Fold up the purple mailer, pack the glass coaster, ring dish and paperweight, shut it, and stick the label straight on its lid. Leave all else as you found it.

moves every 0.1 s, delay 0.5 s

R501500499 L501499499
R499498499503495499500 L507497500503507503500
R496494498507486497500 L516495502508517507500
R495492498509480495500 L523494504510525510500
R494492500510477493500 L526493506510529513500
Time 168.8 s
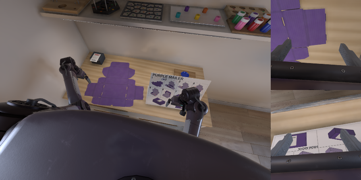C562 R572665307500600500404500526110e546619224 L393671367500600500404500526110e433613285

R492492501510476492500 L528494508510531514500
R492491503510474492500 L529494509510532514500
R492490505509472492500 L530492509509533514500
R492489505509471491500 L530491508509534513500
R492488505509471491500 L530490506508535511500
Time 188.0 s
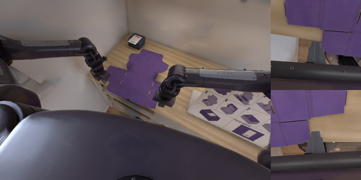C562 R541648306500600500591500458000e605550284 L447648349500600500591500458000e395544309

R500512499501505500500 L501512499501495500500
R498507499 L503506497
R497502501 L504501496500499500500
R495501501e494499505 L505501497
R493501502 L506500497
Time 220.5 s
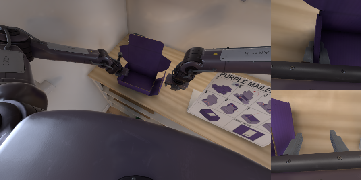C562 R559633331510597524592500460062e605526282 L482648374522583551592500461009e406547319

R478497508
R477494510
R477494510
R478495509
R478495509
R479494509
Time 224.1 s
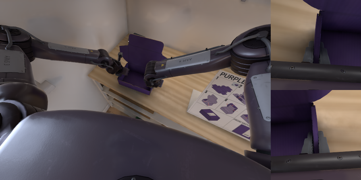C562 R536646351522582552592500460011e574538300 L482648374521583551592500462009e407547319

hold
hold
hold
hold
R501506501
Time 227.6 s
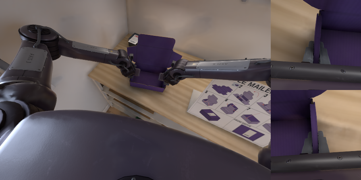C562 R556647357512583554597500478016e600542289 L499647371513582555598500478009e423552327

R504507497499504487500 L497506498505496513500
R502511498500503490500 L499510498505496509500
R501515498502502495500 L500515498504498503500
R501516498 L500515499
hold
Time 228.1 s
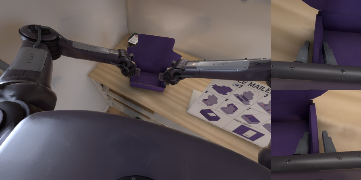C562 R556647358513583554597500477028e599543289 L499647371513583555597500478028e424552327

hold
hold
R500500494 L499502496506498501512e505502501
R498484489 L499491493e502496502
R496463485 L499476490
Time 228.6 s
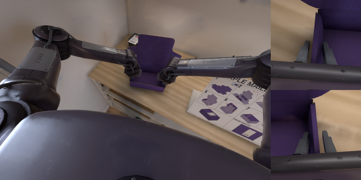C562 R557648359523583551596489476029e593544294 L498648372501583556597512480029e431554330

R496448479503502499500 L497462486505499500500
R501448471494506506500 L496457484502501500500
R509456466485511513540e526475477 L495460485498502502500
R518472465478515516540 L492463488492508505500e489472496
R522486466474516517540 L487465489485515507500e481458491
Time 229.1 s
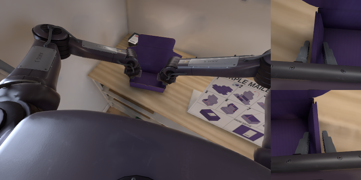C562 R556646355523583550596488475029e594542291 L498647369500583555597513480029e431552328

R521493472475516515540e514492485 L477468491480520508500e473460485
R521496477477516511538e502484493 L465473494478523509500e468475482
R515497486485511505500e497488499 L462478498478525507500e474482483
R520504491 L460481504479525504500e481484486
R501500499500500499500 L502501499502498500497e502503502
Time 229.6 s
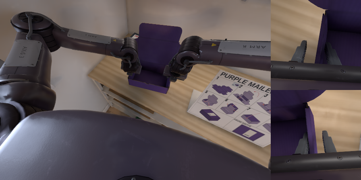C562 R558622340515594532593498463031e606530282 L496626362502585553596514474043e426542328

L511506497e504510505
Le495505499
hold
hold
R502501499500502499500
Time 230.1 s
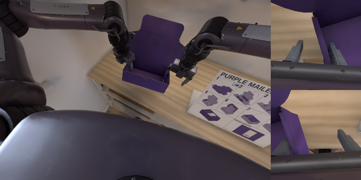C562 R557617333492600504587509452104e609525277 L488612358508598516575505434061e416526321

R503501499 L498500500499501499500
hold
R504501499 L498500500500500499488
R504504502501501498500 L498503502501500499500
R506508506503500497500 L499508504503500498500
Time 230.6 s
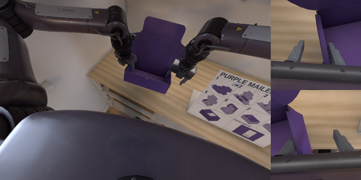C562 R557617333493600504588508452078e609525277 L491614358507596526581510443052e418529323

R508512511506499495500 L500514507506499496500
R509515515508499494500 L501518510508498495500
R511519516509499494500 L500522511509498495500
R512521516509499494500 L500525511509498495500
R512522516509499494500 L500526511508498495500
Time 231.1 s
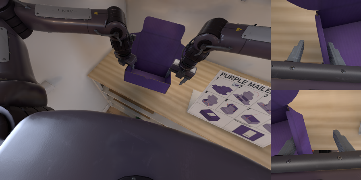C562 R558618334494600506587508452078e609525277 L491615358508596527582510443052e417529323

R511523515508499494500 L500527510508498495500
R510523512507499495500 L499527508507499496500
R509523509506500496500 L498525507506499497500e500513501
R509521507505501497500 L498523505505499498500
R508519504503501498500 L497520503503500498500
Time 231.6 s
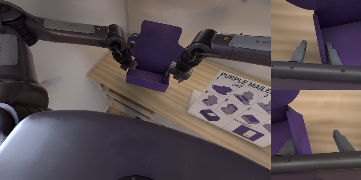C562 R560627342501598520590507458079e607529280 L494626363514590541585511448042e416536323

R507515502 L496516502
R506512500 L496513501
R506509499 L496509500
R506506499 L496506500
hold
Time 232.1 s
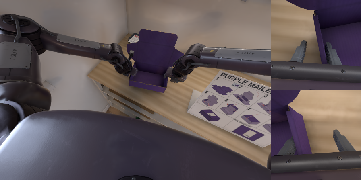C562 R563639349507594532592506462079e605535283 L496639368518583553588511453042e417544324

R502501499 L497501499500501501522
R492501502500501499500e488499509 L500500499
R485501503500501499500e484500512 L504500499500501500500
R488500502 L504499499
R496500500
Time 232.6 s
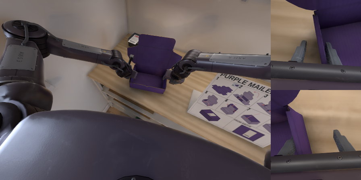C562 R563645350507594533592506462079e605539284 L496645368519582554588510454042e417548324

hold
hold
hold
hold
hold
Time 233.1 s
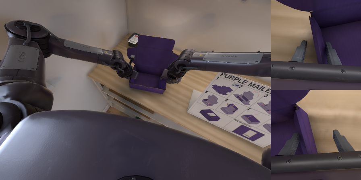C562 R559645351509594534592505461077e601538287 L497646368519582554588511453049e418548325

hold
R501499498
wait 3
R498500503506496496500 L501499500499493497500
R495501507513492492460 L502499501499486494460
R493502508515490491460 L503499502499483493460
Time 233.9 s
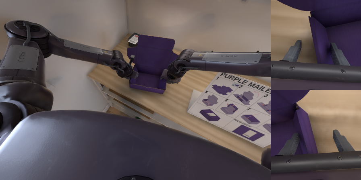C562 R559645351509594533592505461077e601538287 L497646368519582553587510453064e418548325

R494501508514491492460e500513502 L503500502498484494460
R497501504509495495500e503514499 L502500501499490497500
R500501501 L501500499500497499500
R500500500501500500460 L499500499500500500460
R501499499500500500460 L497500499500500501467
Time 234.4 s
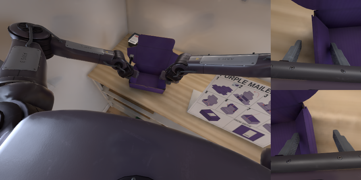C562 R557645353512588546595502469077e600538288 L498646368517582555594504465064e419549325

R505500498499500499465
L494501501
R508501498
R507501498 L494502501
R506504498 L494505501
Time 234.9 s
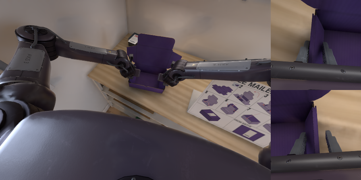C562 R554646355513582556597501477036e599542288 L500646368515582555597498476025e421552326

R506508498 L494508501
R506511497500501497500 L495511501
R506514497 L494515500
R506518497 L495519500e506505503
R505520498 L495521500
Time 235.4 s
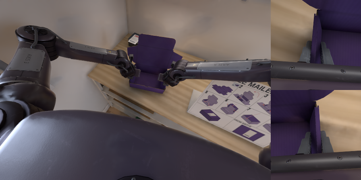C562 R555646356512582556597502477021e600542288 L500646368515582555597498476018e421552326

hold
R504520498 L496521500
L496521500
L496521500500501502500
hold
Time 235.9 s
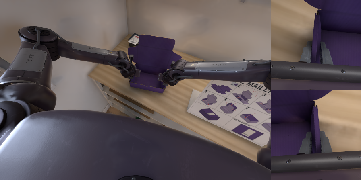C561 R556647358513582555597501475017e600544291 L500647371515582556597498477017e423553329

L497520500
hold
hold
hold
hold
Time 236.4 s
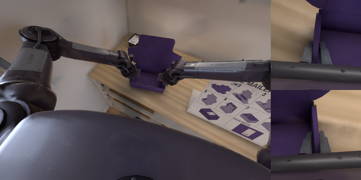C561 R556647358514582555597501474014e599544291 L500647372514582555597498478014e423553329

hold
hold
hold
hold
hold
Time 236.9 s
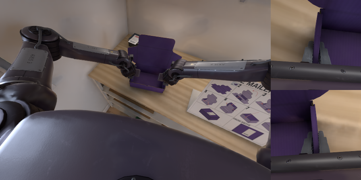C561 R556648358515583553597500474011e599545291 L499648371513583554598499478011e424553329

hold
hold
hold
R501508500504497499510 L500508503504503499510
R502501501 L501501504
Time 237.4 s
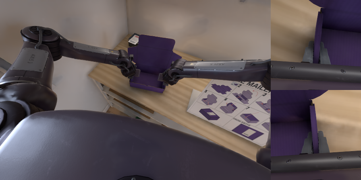C561 R556648357515584552596499474010e599545291 L499648371512584553598499479010e424553329

R502496501504498499500 L501496505503503500500
R501492501502500499500 L501492504502503500500
R501494500499500500500 L500493500499502500500
R500497499495500502500 L500497499495501501500
R501502499493500502500 L500502500493501502500
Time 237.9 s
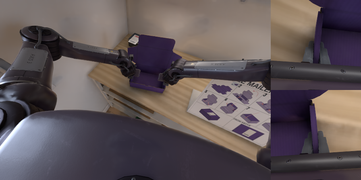C562 R556648356514584552597500474010e599544290 L499648370512584552598499478010e423553328

R500506500493500502500 L501506500493501502500
R500507499495500501500 L500507499495500502500
R500505499 L499505499
R500503498 L499503499
hold
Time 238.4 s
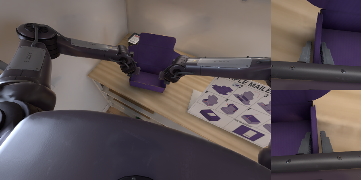C562 R556646356513587547597500474020e599542288 L499646370513587547597499475020e423551327

hold
R501500499500500500487 L500500499500500500487
hold
hold
hold
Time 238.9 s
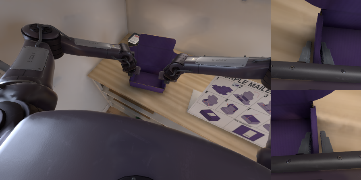C562 R556649356512590542597499475020e598543289 L499649370511590542597500475020e425551327

R500500499
hold
hold
hold
hold
hold
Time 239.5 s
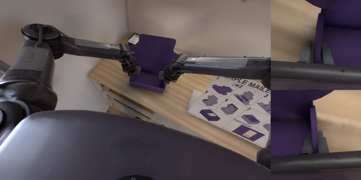C562 R556649356512590542597499474009e598544289 L499649370511590542597500475020e425551327

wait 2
R501505499 L499504499
R501509499 L499508499
R501514498 L499513499
R501517498 L499517499
R501517499 L500517499
R501518499 L499517499
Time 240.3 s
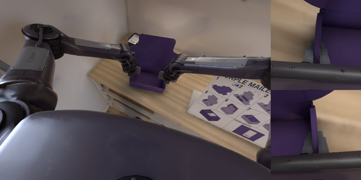C562 R556649356512590542597499474009e598544289 L499649370511590542597500475009e425551327

L500517499
hold
hold
hold
hold
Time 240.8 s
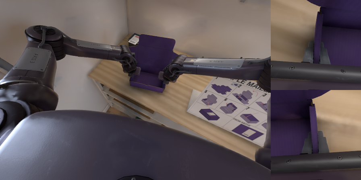C562 R557651358512590543597500474009e598546292 L500651373511590543597500475009e427553330

hold
hold
hold
hold
hold
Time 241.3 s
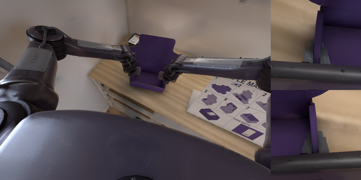C561 R557651358511590541597500474009e598546292 L500651373511590541597500475009e428553330

hold
hold
hold
hold
R501515500502499499519 L500514500501500499519
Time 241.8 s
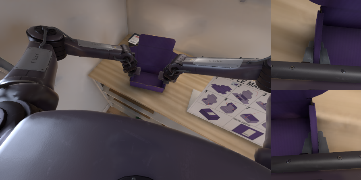C561 R557651358511591541597500474009e598546292 L500651373511591541597500475009e428553330

hold
hold
hold
hold
R502512501
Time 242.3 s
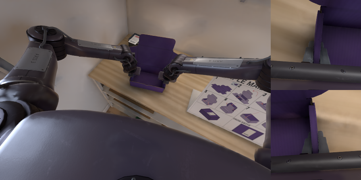C561 R557651358511591541597500474009e597546292 L500651373511591541597500475009e428553330

R503512501504500498500 L499512501504500501500
R505510501503502492500 L498510502506499506500
R506508500501504486500 L497508502507498512500
R504509501502503488500 L499509502507499509500
R500512502 L502511501506499504500
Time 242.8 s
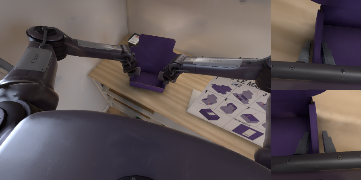C562 R556652357510591539597500474028e597546292 L500652372511591539597499475028e427553330

R499513502 L502512500
hold
hold
hold
hold
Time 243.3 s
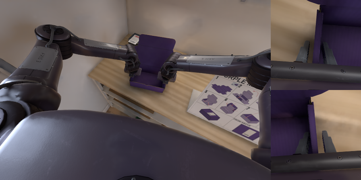C562 R558651356522591536595488473028e592546295 L498651372500591542596511475028e433553331

hold
hold
hold
hold
R498508500 L502507498
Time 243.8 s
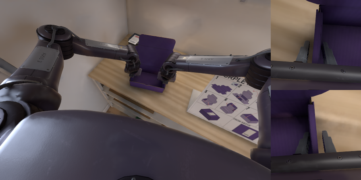C562 R558652357522591535595488473028e592547295 L498652372499591542596512475028e434553331

R497503499e493500504 L502503497
R497500499 L501499496e503498501
R497497499 L500496497
R498496498 L500495497
R499495498 L500494498
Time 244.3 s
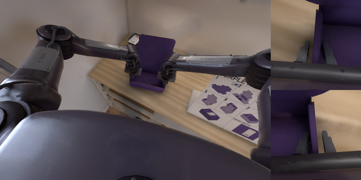C562 R558652357522591536596488473028e592546295 L498652372499591542596512475028e434553331

hold
hold
hold
R500500499
hold
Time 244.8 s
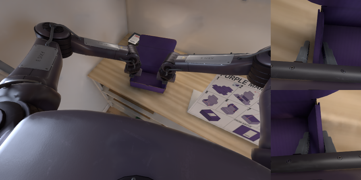C562 R557649354524590537595487472029e591544293 L498649369499589545596513477028e433552329

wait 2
L501501498
hold
L500500499
hold
R501500499500500502500 L501499499499501498500
R501499501501499505500 L503498499498502494500
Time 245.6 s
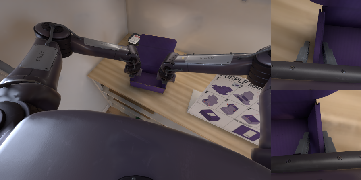C562 R557649355525589539595486471029e590544293 L498649370498589546596513477028e433551329

R501499502502499508500 L504497498498502492500
R502499502503499509500 L504497498498502492500
R502499501502499506500 L503497498499502493500
R501499500501499503500
L500500499
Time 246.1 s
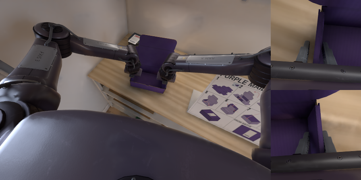C562 R557649355522589539595489471029e591544293 L498649369501589545596511476028e433551329

hold
R500500499500500500490 L500500499500500500518
R500499498500500500490
R500499498500500500490
hold
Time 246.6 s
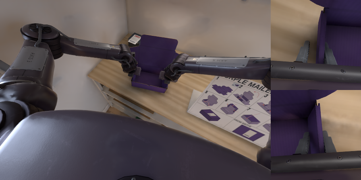C562 R557649356512590542596500473029e599544289 L500648369512590543596500473028e425551327

R500500499
R500500499500500499489
hold
hold
hold
R500499499500501500497
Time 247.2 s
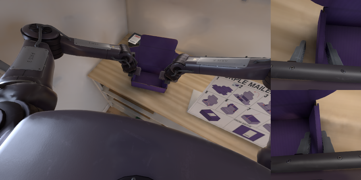C562 R557649356511590542596500473019e599544288 L500648369512590543596500473046e425551327

hold
hold
L499487496500500500494
L499473493
L498462492
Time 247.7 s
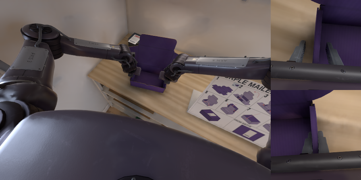C562 R557649356512590542596500473009e598544289 L500648369512590543596500473046e425551327

L497455490500501501500
L493453491499507503500e490476496
L488454492498514506500e487473493
L480456496497523510500
L473459500496532513500
